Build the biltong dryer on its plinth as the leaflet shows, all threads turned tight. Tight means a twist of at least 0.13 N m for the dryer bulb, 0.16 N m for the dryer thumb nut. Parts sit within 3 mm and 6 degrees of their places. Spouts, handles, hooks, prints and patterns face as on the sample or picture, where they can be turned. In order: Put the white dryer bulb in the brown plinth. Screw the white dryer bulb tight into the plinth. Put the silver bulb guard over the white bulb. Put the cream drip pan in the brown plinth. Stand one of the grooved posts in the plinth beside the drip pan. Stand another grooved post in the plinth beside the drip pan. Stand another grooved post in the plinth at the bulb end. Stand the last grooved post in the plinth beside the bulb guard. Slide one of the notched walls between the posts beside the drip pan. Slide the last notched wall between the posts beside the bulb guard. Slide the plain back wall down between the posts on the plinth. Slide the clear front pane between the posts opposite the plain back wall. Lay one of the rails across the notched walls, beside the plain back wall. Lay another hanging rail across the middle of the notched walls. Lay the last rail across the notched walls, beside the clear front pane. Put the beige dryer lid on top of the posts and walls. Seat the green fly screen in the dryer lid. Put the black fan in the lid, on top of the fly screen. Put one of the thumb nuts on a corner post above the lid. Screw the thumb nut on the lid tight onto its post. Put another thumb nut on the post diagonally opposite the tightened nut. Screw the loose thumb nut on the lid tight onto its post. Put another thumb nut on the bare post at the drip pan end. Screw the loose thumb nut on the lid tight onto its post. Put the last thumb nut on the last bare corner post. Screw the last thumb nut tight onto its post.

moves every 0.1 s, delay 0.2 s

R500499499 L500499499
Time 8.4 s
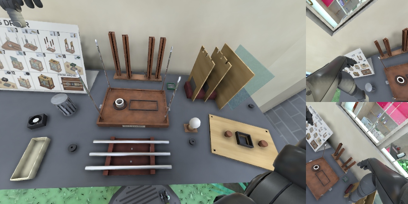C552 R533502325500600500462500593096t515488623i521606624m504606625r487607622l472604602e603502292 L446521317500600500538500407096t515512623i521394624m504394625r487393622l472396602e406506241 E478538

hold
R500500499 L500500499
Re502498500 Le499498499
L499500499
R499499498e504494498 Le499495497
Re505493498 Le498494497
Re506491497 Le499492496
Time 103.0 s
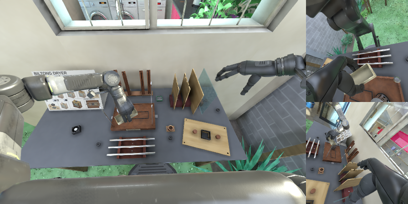C554 R588586334482598511417479551096t515488623i521606624m504606625r487607622l472604602e645552247 L468636324493599510445488583043t515483624i524426625m506425625r490457556l478458550e401562296 E498554

L518519531501518500500e547512519
L512529523501518500500
L507536514501517500500
L502538507501515500500
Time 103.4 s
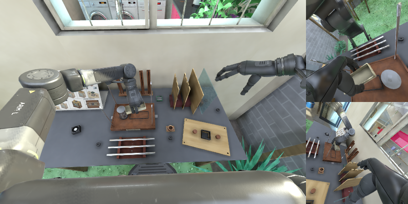C554 R588586334482598511417479551096t515488623i521606624m504606625r487607622l472604602e644552246 L477642339496599511468488594043t515483624i524426625m506425625r490457556l478458550e421565307 E498554

L500535502501512500500
L499528500501509500500
L499520499500506500500
L499513499500504500500
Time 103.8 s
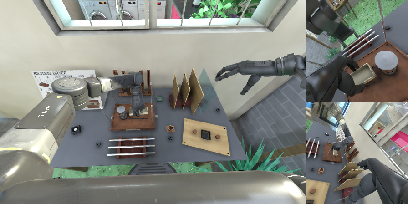C554 R588586334482598511417479551096t515488623i521606624m504606625r487607622l472604602e644552246 L479658342499599512489488599043t515483624i524426625m506425625r490457556l478458550e435575309 E498554

L499506499
L499502500501501500500
hold
L499499499
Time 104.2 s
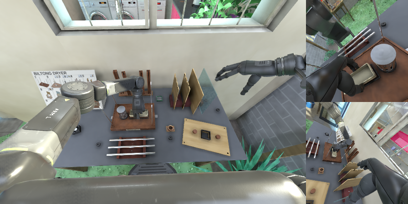C554 R588586334482598511417479551096t515488623i521606624m504606625r487607622l472604602e644552246 L479663343499599512494488599043t515483624i524426625m506425625r490457556l478458550e439579308 E498554

hold
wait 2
Le501496501
L498498498
L499498497
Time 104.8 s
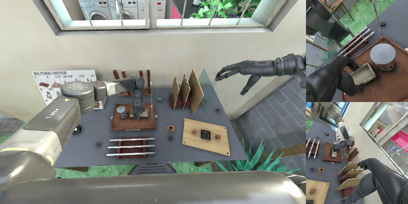C554 R588586334482598511417479551096t515488623i521606624m504606625r487607622l472604602e644552247 L479663343499599512494488599043t515483624i524426625m506425625r490457556l478458550e439579308 E498554

hold
L499499499
hold
hold
L499500500498500499500
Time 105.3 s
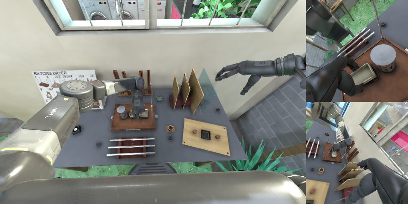C554 R588586334482598511417479551096t515488623i521606624m504606625r487607622l472604602e644552247 L478663342499599512494488599043t515483624i524426625m506425625r490457556l478458550e438578309 E498554

L499502500497500498500
L499503500
L499504500499500500500
L499504499
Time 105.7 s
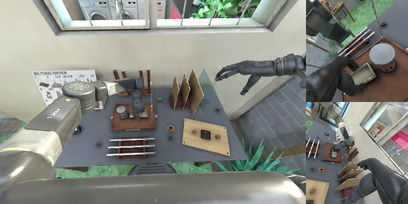C554 R588586334482598511417479551096t515488623i521606624m504606625r487607622l472604602e644552246 L478664342501600509494491599043t515483624i524426625m506425625r490457556l478458550e440579308 E498554

L499504499
L499504499
L500505499
L499504500
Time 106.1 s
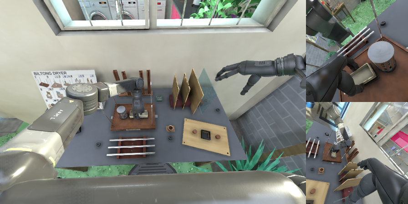C554 R588586334482598511417479551096t515488623i521606624m504606625r487607622l472604602e644552246 L478666342501600508494492599043t515483624i524426625m506425625r490457556l478458550e442581308 E498554

L499499499
hold
hold
hold
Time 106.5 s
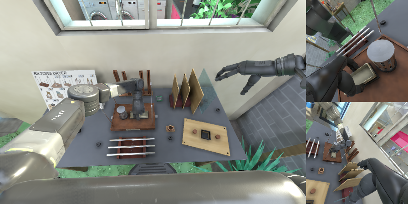C554 R588586334482598511417479551096t515488623i521606624m504606625r487607622l472604602e644552247 L478667342501600508494492599043t515484624i524426625m506426625r490457556l478458550e443582308 E498554

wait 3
L499497500
L499496500
L499497500501500500500
L500499500
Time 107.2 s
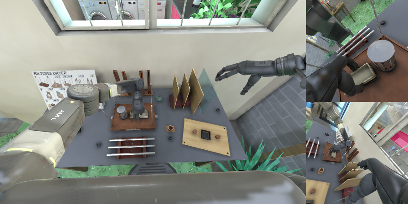C554 R588586334482598511417479551096t515488623i521606624m504606625r487607622l472604602e644552246 L478667342501600509494492599043t515484624i524426625m506426625r490457556l478458550e442582308 E498554

L499500500500499500500
L498501499500497500500
L498500499500499500500
L499499498500502500500
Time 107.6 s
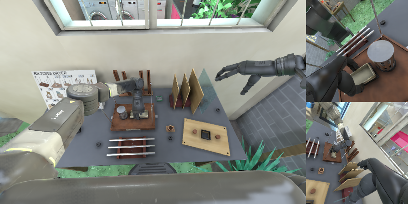C554 R588586334482598511417479551096t515488623i521606624m504606625r487607622l472604602e644552247 L478667343500600509493491599043t515483624i524426625m506426625r490457556l478458550e442582308 E498554

L500499497500503500500
L500499498501503500500
L501499499500501500500
L501499500500498499500
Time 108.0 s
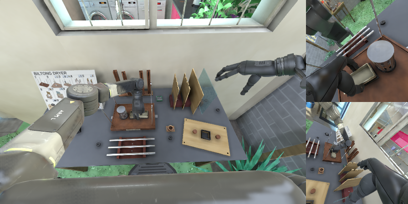C554 R588586334482598511417479551096t515488623i521606624m504606625r487607622l472604602e644552246 L478667342500600509494491599043t515483624i523426625m506425625r490457556l478458550e442582308 E498554

L501500500500497499500
L499500501500497500500
L499499500500499500500
L498499500500502500500
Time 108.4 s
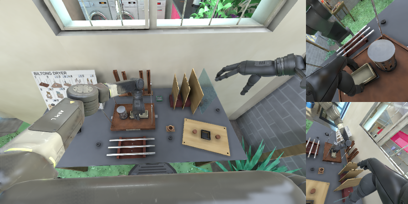C554 R588586334482598511417479551096t515488623i521606624m504606625r487607622l472604602e644552246 L479667343501600509493491599043t515483624i523426625m506425625r490457556l478458550e442582308 E498554

L498500500
L499501498
L499501498
L499502499
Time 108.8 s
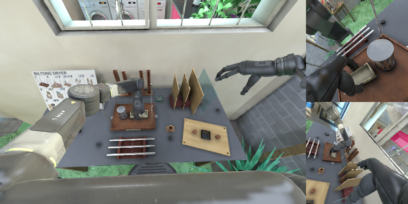C554 R588586334482598511417479551096t515488623i521606624m504606625r487607622l472604602e644552247 L478668343501600509494491599043t515483624i523426625m506425625r490457556l478458550e443582308 E498554

hold
hold
hold
L499499500
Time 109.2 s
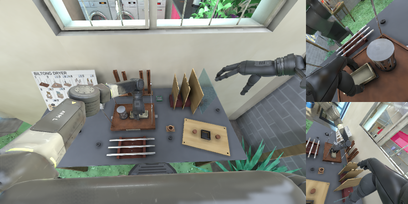C554 R588586334482598511417479551096t515488623i521606624m504606625r487607622l472604602e644552247 L478668343500600509493491599043t515483624i523426625m506425625r490457556l478458550e443583308 E498554

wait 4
Lt501493499i500504499m500503499
Lt500499500i500500501m500501500
Lt500501500i500499500m500499500
Lt500502500i500498500m500498500
Lt500502500m500498500
Lt500503500i500497500m500497500
Lt500506500i500492500m500493500r500502504l500502503
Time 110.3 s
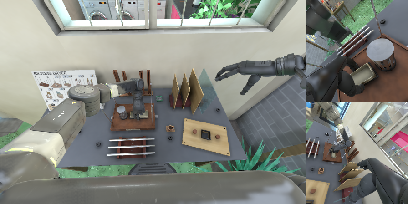C554 R588586334482598511417479551096t515488623i521606624m504606625r487607622l472604602e644552247 L478668343500600509493491599047t515485624i524423625m506423625r490457556l478458550e443583308 E498554

Lm500493500l500501503
Lr500502507l501502506
Ll501501503
Lr500500503l501502503
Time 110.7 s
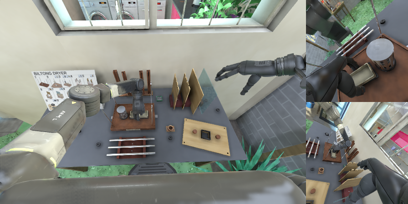C554 R588586334482598511417479551096t515488623i521606624m504606625r487607622l472604602e644552247 L478668343500600509493491599059t515491624i524416625m506416625r490459559l478459553e443583308 E498554

Lr500500502l501501503
Lr500500502
Lr500500502
Lr500500502l500500501
hold
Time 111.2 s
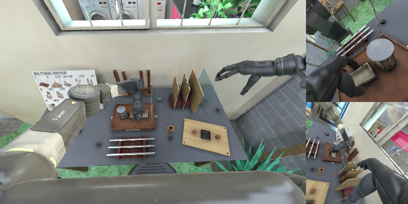C554 R588586334482598511417479551096t515488623i521606624m504606625r487607622l472604602e644552247 L478668343500600509493491599061t515492624i524415625m506416625r490459564l479461558e443583308 E498554

hold
L499493498
L499485498500499500500t500497500i500503500m500503500
L499475499500494500500t500491500i500508500m500508500
L499470499500488500500t501497500i500501500m500501500
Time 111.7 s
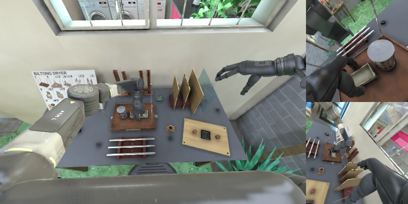C554 R588586334482598511417479551096t515488623i521606624m504606625r487607622l472604602e644552246 L478666343500600509493491599061t515492624i524415625m506416625r490459566l479461559e442582308 E498554

L499472499499484499500t501493500i500503500m500503500r500500499l500499499
L499477499499483499500t500498500i500504500m500504500r500501500l500499500
L499479500499482500500t500496500i500505500l500500501e483488499
L500480500499482500500t500496500i500505500m500505500r500500501
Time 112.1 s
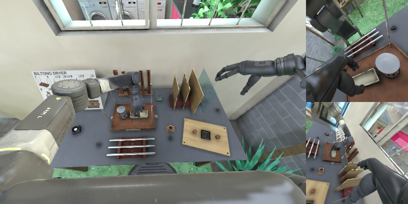C554 R588586334482598511417479551096t515488623i521606624m504606625r487607622l472604602e644552247 L478655343499600508475492596050t515485624i524420625m506420625r490459566l479461559e434577308 E498554

L500482500499482499500t500496500i500502500m500501500r500499500l501500500
L500482502500482499500t500499500i500502500m500501500
L499483504500482499500t500499500i500502500m500501500
L500483505499482499500i500501500
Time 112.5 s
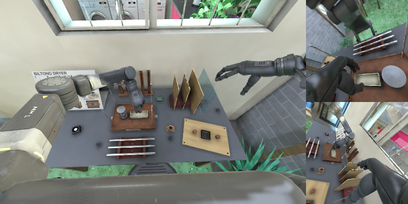C554 R588586334482598511417479551096t515488623i521606624m504606625r487607622l472604602e644552246 L478647343497600507449493586040t515481624i524425625m506425625r490459566l479461560e426573307 E498554

L500484506499482499500r500501500
L500485508500482499500i500499500e489491498
L500487509500483499500
L500487510500483500500
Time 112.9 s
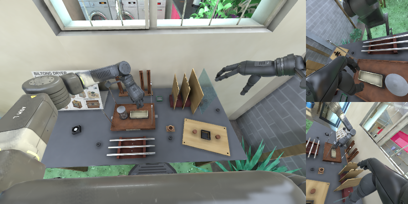C554 R588586334482598511417479551096t515488623i521606624m504606625r487607622l472604602e644552247 L479640346497600505428494569039t515480624i524427625m506426625r490460566l479461559e420571306 E498554

L501487512499482499500
L501488513499482499500
L501489514500482499500
L500489514501482499500
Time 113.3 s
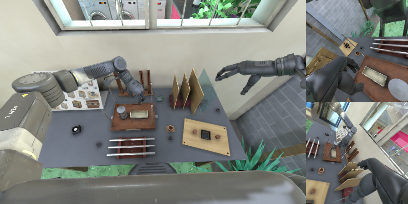C554 R588586334482598511417479551096t515488623i521606624m504606625r487607622l472604602e644552247 L479634351496600503412495547039t515480624i524426625m506426625r490460566l479461559e417567305 E498554

L500488515500482499500e496491500
L501488514500482499500
L501489514500482499500
L501489514500482499500
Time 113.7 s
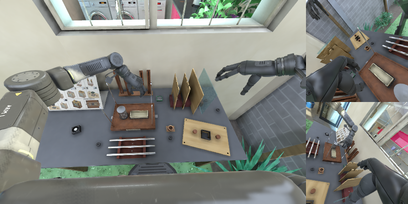C554 R588586334482598511417479551096t515488623i521606624m504606625r487607622l472604602e645552246 L480630358497600502402496521039t515480624i524426625m506426625r490460566l479461559e415565304 E498554

L500488514500483499500
L500488514501482499500
L501489514501482499500
L501489514500483499500e500488501
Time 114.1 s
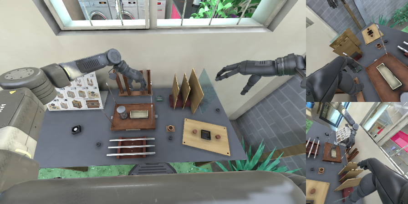C554 R588586334482598511417479551096t515488623i521606624m504606625r487607622l472604602e645552246 L480625364498600501400498494039t515480624i524426625m506426625r490460566l479461559e414562304 E498554

L501488514500482499500
L501488514501482500500
L500488514501482500500
L500488514500482499500
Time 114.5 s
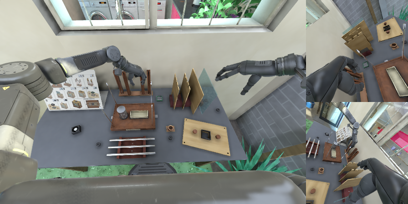C554 R588586334482598511417479551096t515488623i521606624m504606625r487607622l472604602e645552246 L481620371499600500406499466039t515480624i524426625m506426625r490460566l479461559e413558304 E498554

L501488514501482499500
L501489514501482499500
L501488514501482499500
Re500499500 L501488514501482499500e510481504
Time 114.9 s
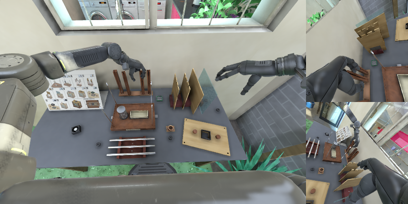C554 R588586334482598511417479551096t515488623i521606624m504606625r487607622l472604602e645552246 L482616378499600501418500442039t515480624i524426625m506426625r490460566l479461559e414552305 E498554

L501488514500482499500
L501488514500482499500
L500489514501482500500
L500488514501482500500
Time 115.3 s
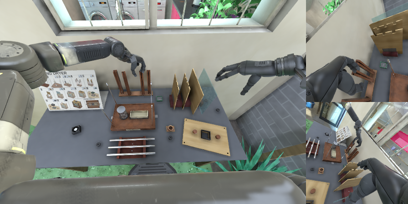C554 R588586334482598511417479551096t515488623i521606624m504606625r487607622l472604602e644552246 L482611385500600501437501422039t515480624i524426625m506426625r490460566l479461559e418545306 E498554

L500488513501482499500
L501489513501481499500
L501492512501482500500e520488504
L501495511501482500500e521490504
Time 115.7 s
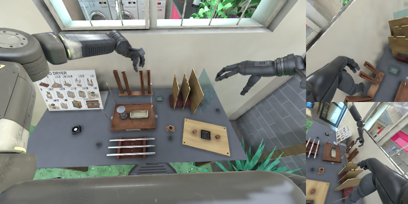C554 R588586334482598511417479551096t515488623i521606624m504606625r487607622l472604602e644552246 L483607391501600502461502408039t515480624i524426625m506426625r490460566l479461559e424540308 E498554

L500499508501482500500e519493503
L500503506501483499500e516500504
L499507504501483499500e512507504
L499510502501483500500e510513504
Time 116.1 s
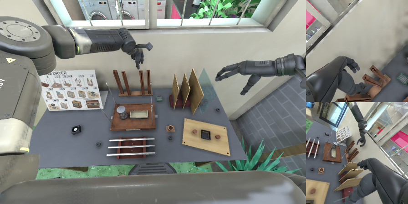C554 R588586334482598511417479551096t515488623i521606624m504606625r487607622l472604602e644552246 L483606396500600503487503401039t515480624i524426625m506426625r490460566l479461559e432535310 E498554

L500512500500485500500e510515504
L500510499500488500500e510510503
L499508498501491500500
L499504499501494500500
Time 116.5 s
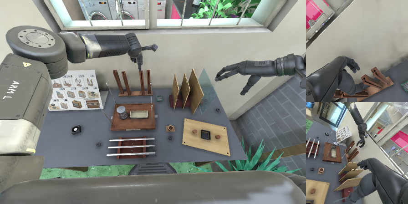C554 R588586334482598511417479551096t515488623i521606624m504606625r487607622l472604602e644552246 L483610397500600504510504401039t515480624i524426625m506426625r490460566l479461559e436540312 E498554

L499502499
hold
hold
hold
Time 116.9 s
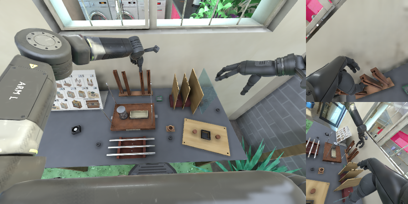C554 R588586334482598511417479551096t515488623i521606624m504606625r487607622l472604602e644552246 L483612397499600505518505402039t515480624i524426625m506426625r490460566l479461559e438542312 E498554

L500506498
L500513498500499500500e502513502
Re500500500 L500519499e501520502
L499522499
L499519499
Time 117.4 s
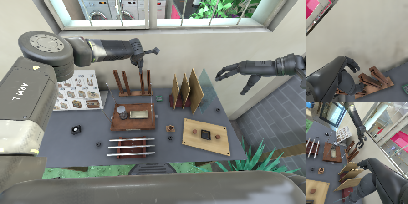C554 R588586334482598511417479551096t515488623i521606624m504606625r487607622l472604602e644552246 L483615397499600504518505402039t515480624i524426625m506426625r490460566l479461559e439544313 E498554

L499514498
L499506499
L499501499
hold
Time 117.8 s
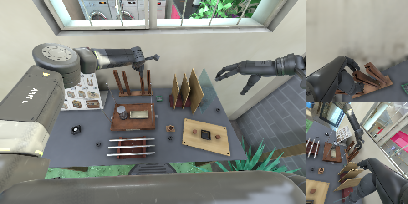C554 R588586334482598511417479551096t515488623i521606624m504606625r487607622l472604602e644552246 L484624397499600504518504402039t515480624i524426625m506426625r490460566l479461559e439551313 E498554

Lt500498500i500503500m501502500
Lt500495500i500505500m501505500
Li500505500
Lt500496500i500505500m500505500
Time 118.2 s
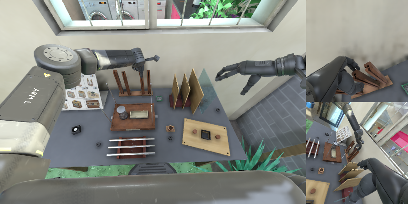C554 R588586334482598511417479551096t515488623i521606624m504606625r487607622l472604602e644552246 L484625397499600504518505402037t515479624i524427625m506427625r490460566l479461559e439551313 E498554

Lt500496500i500505500m500505500
Lt500496500i500505500m500505500
Lt500496500i500505500m500505500
Lt500496500i500506500m500505500
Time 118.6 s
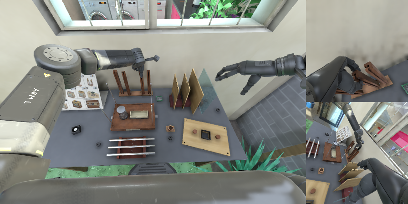C554 R588586334482598511417479551096t515488623i521606624m504606625r487607622l472604602e644552246 L483625397499600504519505402025t515474624i524434626m507434625r490460566l479461559e439551313 E498554

Lt500499500i500501500m500501500
Lt500494498i499502499m499501499r500500499
Lt501489497i499503498m499503498r500500497l500500498
Lt501488497i499505498m499505498
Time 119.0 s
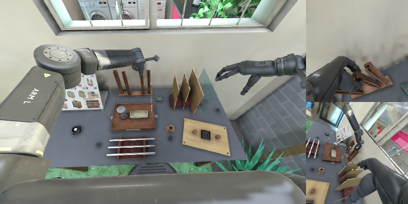C554 R588586334482598511417479551096t515488623i521606624m504606625r487607622l472604602e644552246 L483625397499600504519505402022t515473625i524437626m507437626r490460566l479461559e439551313 E498554

Lm500505498r500500497l500500497
Li499507498m500506498r500500497
Lr500500497l501500498
Lt500489497m500505498r500500497l501499498
hold
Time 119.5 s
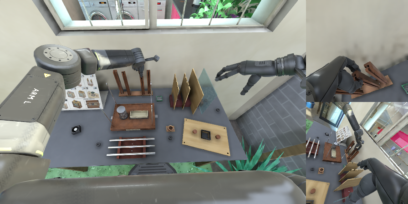C554 R588586334482598511417479551096t515488623i521606624m504606625r487607622l472604602e644552246 L483625397499600504519505402020t516471624i523436625m506437625r490460562l479461556e439551313 E498554

L499497499r500499497l500500498
L499492499
L499485499l500500498
L499477499
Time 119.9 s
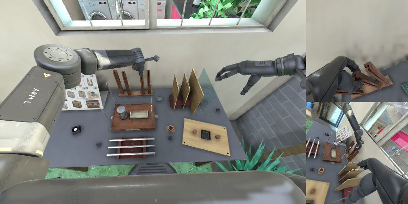C554 R588586334482598511417479551096t515488623i521606624m504606625r487607622l472604602e644552246 L484625397499600504518504402020t515471624i523437625m506437625r491460559l479460554e439551313 E498554

L499472499t501489497r499499499l500499499
L499476499
L499484499
L499492499r500499499l500499499
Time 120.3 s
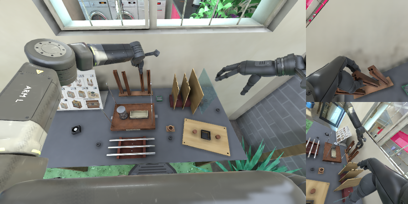C554 R588586333482598511417479551096t515488623i521606624m504606625r487607622l472604602e644552246 L483616397499600505519505402020t515471624i523437625m506437625r490459557l479460552e438547312 E498554

hold
hold
L499497498e501495499
L500494496
